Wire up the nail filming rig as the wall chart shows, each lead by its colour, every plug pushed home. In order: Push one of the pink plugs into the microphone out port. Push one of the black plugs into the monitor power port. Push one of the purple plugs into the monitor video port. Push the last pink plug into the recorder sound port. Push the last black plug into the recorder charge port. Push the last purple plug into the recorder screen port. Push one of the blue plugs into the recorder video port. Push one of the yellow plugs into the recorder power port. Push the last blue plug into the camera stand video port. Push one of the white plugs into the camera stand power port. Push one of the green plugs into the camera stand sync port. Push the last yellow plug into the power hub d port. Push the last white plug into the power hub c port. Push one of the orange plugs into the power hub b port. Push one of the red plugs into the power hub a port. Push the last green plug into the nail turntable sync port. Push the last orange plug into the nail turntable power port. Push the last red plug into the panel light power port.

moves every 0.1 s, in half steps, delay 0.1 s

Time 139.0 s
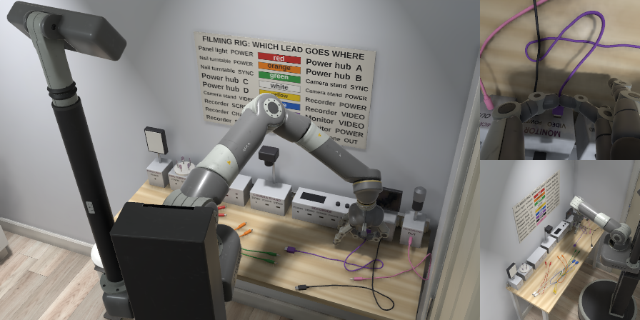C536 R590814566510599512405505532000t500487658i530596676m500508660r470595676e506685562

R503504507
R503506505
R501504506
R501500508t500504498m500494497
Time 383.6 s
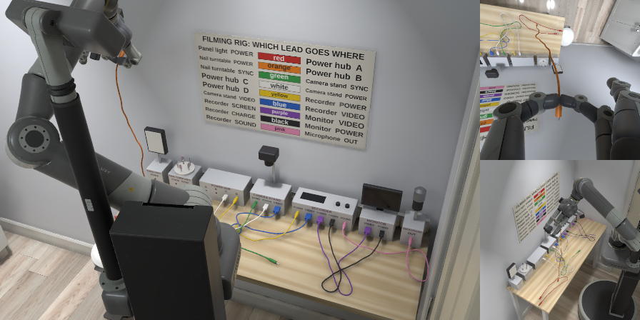C536 R405648584488587547408473527000t500487658i530594677m500508661r470595677e382643476

hold
hold
hold
hold
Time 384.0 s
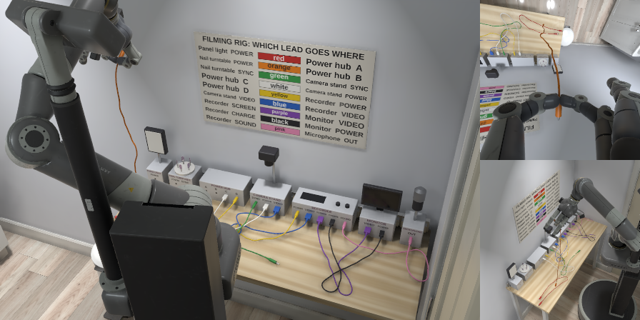C536 R405648584488587547408473527000t500487658i530594677m500508661r470595677e382643476

hold
hold
hold
hold
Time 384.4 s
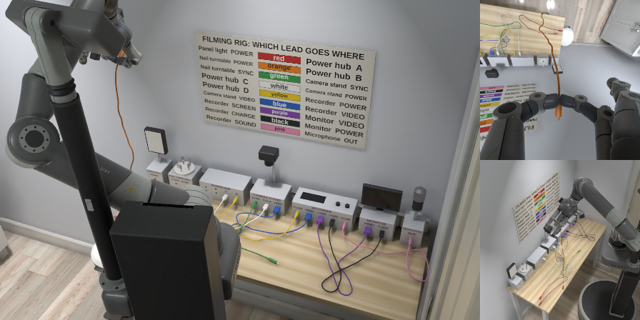C536 R405648584488587547408473527000t500487658i530594677m500508661r470595677e382643476

hold
hold
hold
hold
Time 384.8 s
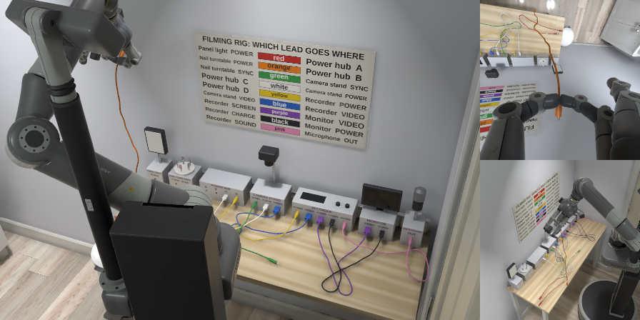C536 R405648584488587547408473527000t500487658i530594677m500508661r470595677e382643476

hold
hold
hold
hold
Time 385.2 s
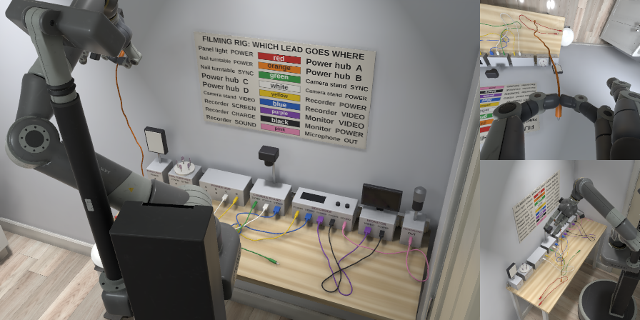C536 R405648584488587547408473527000t500487658i530594677m500508661r470595677e382643476

hold
hold
hold
hold
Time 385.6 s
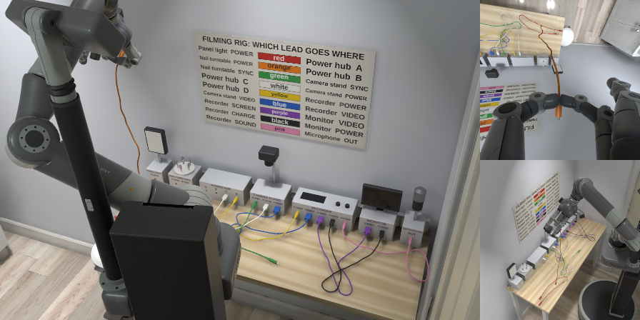C536 R405648584488587547408473527000t500487658i530594677m500508661r470595677e382643476

hold
hold
hold
hold
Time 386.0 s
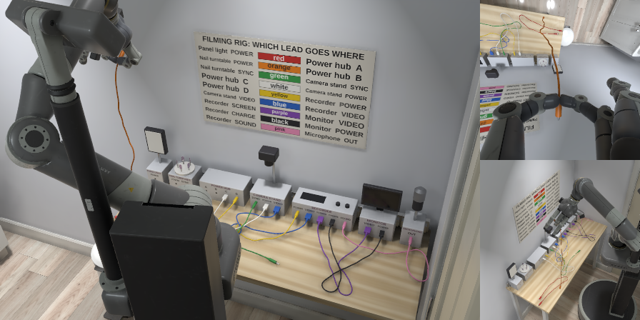C536 R405648584488587547408473527000t500487658i530594677m500508661r470595677e382643476

hold
hold
hold
hold
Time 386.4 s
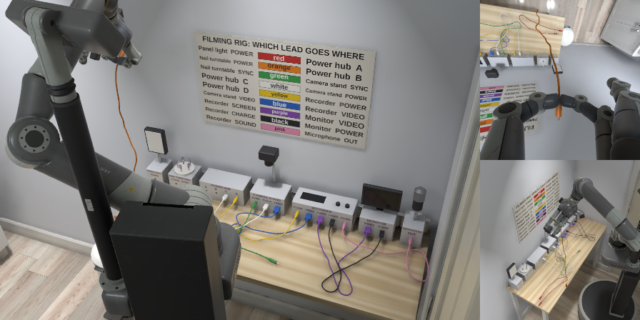C536 R405648584488587547408473527000t500487658i530594677m500508661r470595677e382643476

hold
hold
hold
hold
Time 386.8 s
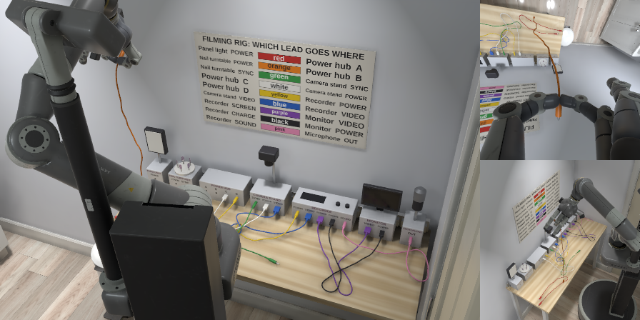C536 R405648584488587547408473527000t500487658i530594677m500508661r470595677e382643476

hold
hold
hold
hold
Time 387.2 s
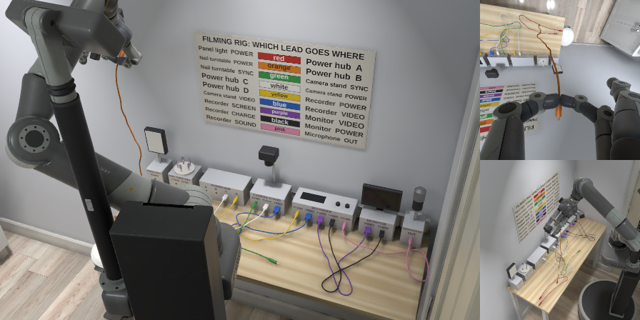C536 R405648584488587547408473527000t500487658i530594677m500508661r470595677e382643476

hold
hold
hold
hold
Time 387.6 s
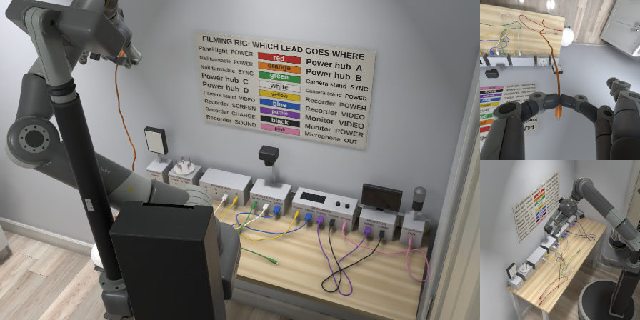C536 R405648584488587547408473527000t500487658i530594677m500508661r470595677e382643476

hold
R503500507
R504500515
R506500525
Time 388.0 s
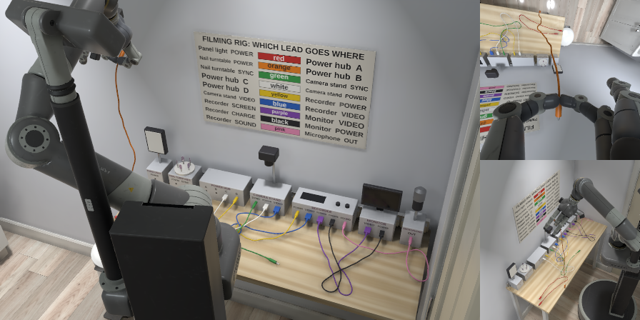C536 R405648585488587547408473527000t500487658i530594677m500508661r470595677e382642477

R507500533e501498533
R508500540
R509500546502500500500
R511498546
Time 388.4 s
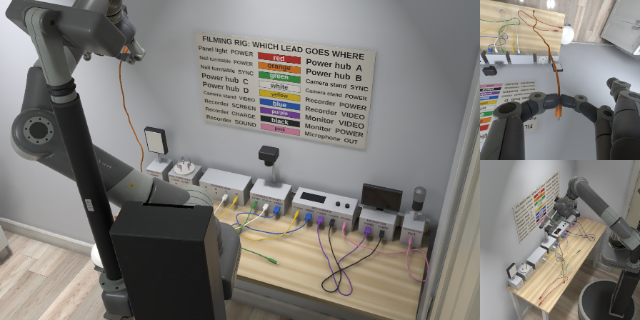C536 R407648593488587547408473527000t500487658i530594677m500508661r470595677e383641485

R513498545m500492495
R511500546
R511500546
R509500546
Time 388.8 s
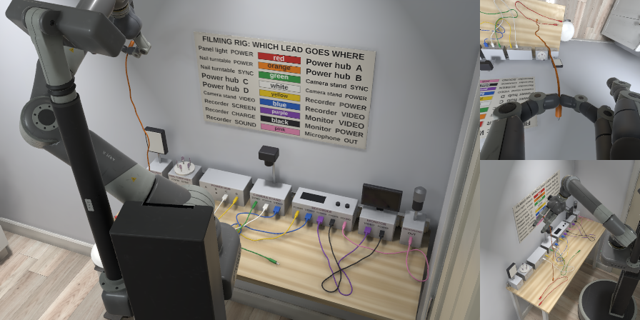C536 R409648604488587547408473527000t500487658i530594677m500508661r470595677e386639494

R509500546
R511504546
R511512546
R509522546e502514541
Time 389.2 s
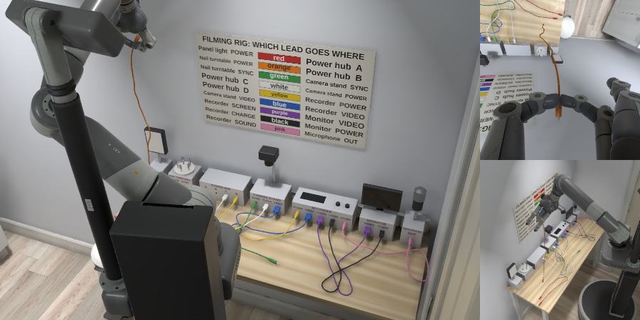C536 R411649613488587547408473527000t500487658i530594677m500508661r470595677e389638500

R509532546e496520540
R510542542e493522533
R509548536e490522527
R506550525e487526520
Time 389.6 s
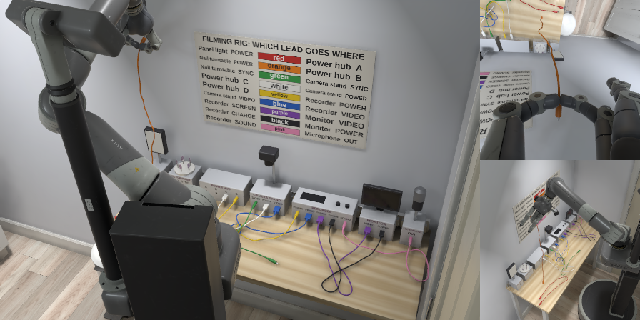C536 R413656623488587547408473527000t500487658i530594677m500508661r470595677e389641509

R506550515t500506497m500491495e482526511
R510554504500500500500t500505497m500492495e479528505
R519560495498500500500
R532566487496500497500
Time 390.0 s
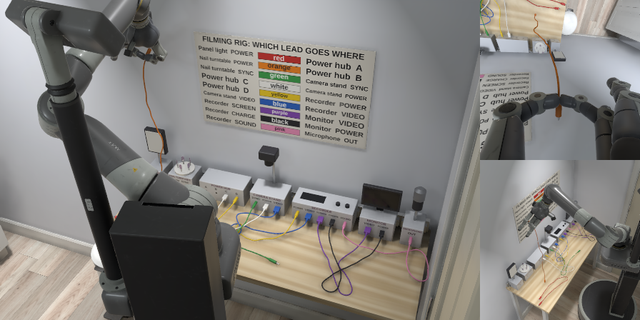C536 R415667627488587547408473527000t500487658i530594677m500508661r470595677e385647512

R548570479494500497500
R565574472492500497500
R580578466492498497500t500506496m500490494e491526519
R593586460491498495500t500507496m500489493
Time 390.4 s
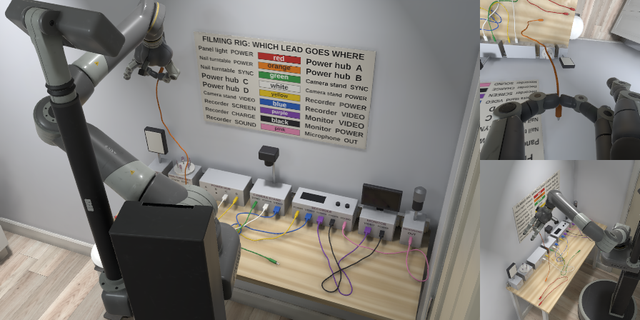C536 R425683622489589544407475528000t500487658i530594677m500508661r470595677e382652513

R600592457489498494500t500508495m500487492
R602594457487498494500t500509495m500486491e507526546
R604594457487500494500t500510494m500485490e512532556
R604594457487500494500e515536561
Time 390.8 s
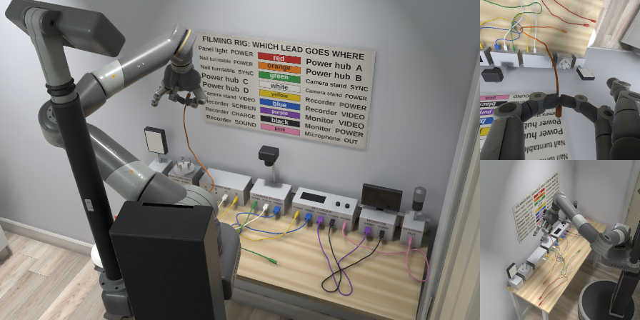C536 R447703613491592537406480527000t500488658i530594677m500508661r470595677e382658521

R602594455489500494500e522538566
R602594455489500494500e528540569
R602592457487500494500e535544574
R602592457487500494500e543550577
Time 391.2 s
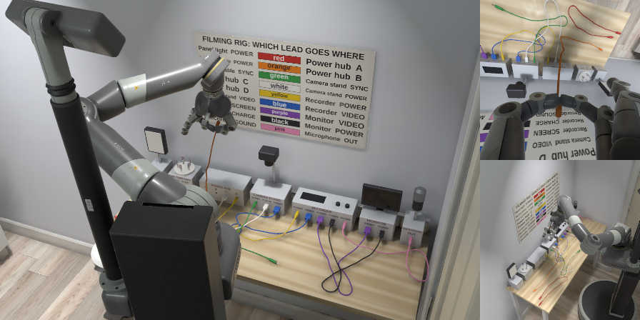C536 R469725602494596529405486528000t500488658i530594677m500508661r470595677e387666535

R602594457489500494500e549552576
R602594455489500494500e555558575
R602592457489500494500e559566574
R596592458489500494500
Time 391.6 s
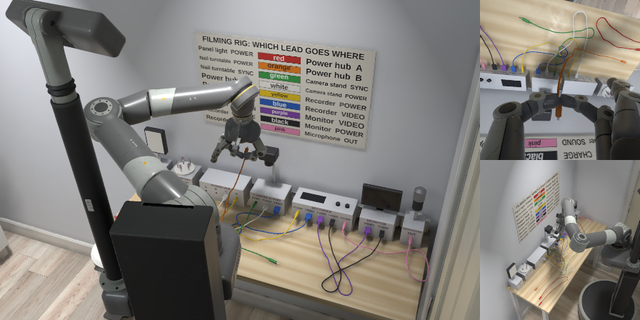C536 R492746592497598520404491528000t500488658i530594677m500508661r470595677e399677552

R585590462489500494500
R557582474491500495500
R526574488491500495500e512562516
R489564504491500495500e479556495
